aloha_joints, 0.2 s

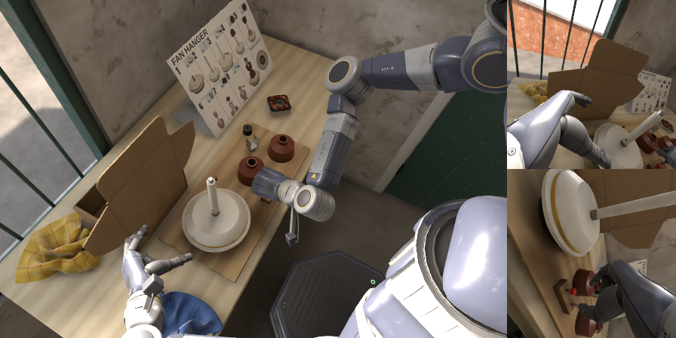R joints 5 47 -114 84 4 -99 74, 394 -52 94, 16 -60 -78, 97 26 0, 23, tips 15 20 125, 15 74 126, 6 43 74, -10 40 66, -21 39 60. L joints 67 23 -43 76 78 -76 -12, 496 254 213, 1 -84 -55, -100 -1 0, 96, tips 15 12 123, 23 -106 124, 6 -106 125, -10 -40 66, -22 -39 60. Torso joints 704. Base. Camera 229 390 910, 24 -48 -84, -87 -48 3
[1.176, 0.396, -0.758, 1.324, 1.361, -1.325, -0.201, 1.00, 0.015, 0.012, 0.123, 0.023, -0.106, 0.124, 0.006, -0.106, 0.125, -0.010, -0.040, 0.066, -0.022, -0.039, 0.060, 0.089, 0.818, -1.997, 1.458, 0.061, -1.721, 1.298, 0.24, 0.015, 0.020, 0.125, 0.015, 0.074, 0.126, 0.006, 0.043, 0.074, -0.010, 0.040, 0.066, -0.021, 0.039, 0.060, 0.704, 0.000, 0.000, 0.000]

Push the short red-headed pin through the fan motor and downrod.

[1.176, 0.396, -0.758, 1.324, 1.361, -1.325, -0.201, 1.00, 0.015, 0.012, 0.123, 0.023, -0.106, 0.124, 0.005, -0.106, 0.125, -0.010, -0.040, 0.067, -0.022, -0.039, 0.060, 0.086, 0.808, -1.998, 1.435, 0.055, -1.704, 1.304, 0.18, 0.015, 0.026, 0.125, 0.015, 0.067, 0.126, 0.006, 0.044, 0.074, -0.010, 0.040, 0.066, -0.021, 0.039, 0.059, 0.704, 0.000, 0.000, 0.000]
